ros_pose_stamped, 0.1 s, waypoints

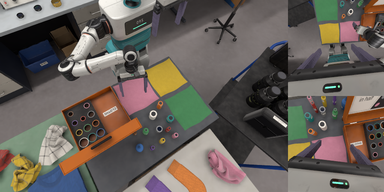R 451 -246 1041, 31 -14 -94, -39 -92 1, 124. L 373 -9 1338, 0 0 -100, 0 -100 0, 128. Base. Camera 758 -439 1849, -29 26 -92, 58 81 5
right_pose: {position: {x: 0.4512, y: -0.2464, z: 1.0414}, orientation: {x: 0.965, y: -0.194, z: 0.170, w: 0.037}}
right_gripper: {position: 0.1245}
left_pose: {position: {x: 0.3726, y: -0.0091, z: 1.3385}, orientation: {x: 1.000, y: 0.001, z: 0.001, w: 0.001}}
left_gripper: {position: 0.1280}
base: {forward: 0.0000, left: 0.0000, turn_left: 0.000}

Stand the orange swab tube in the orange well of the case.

right_pose: {position: {x: 0.4721, y: -0.2168, z: 1.0292}, orientation: {x: 0.968, y: -0.186, z: 0.165, w: 0.034}}
right_gripper: {position: 0.0967}
left_pose: {position: {x: 0.3723, y: -0.0092, z: 1.3383}, orientation: {x: 1.000, y: 0.001, z: 0.001, w: 0.001}}
base: {forward: 0.0001, left: 0.0000, turn_left: 0.000}
